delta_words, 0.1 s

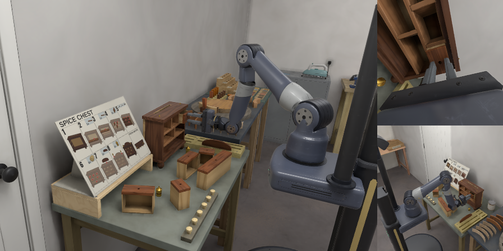R 32 486 1426, -92 0 38, 0 -100 0, 24. Base. Camera 685, 2 35 94, 100 -5 0

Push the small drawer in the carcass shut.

R left 16 away 7 B500500500
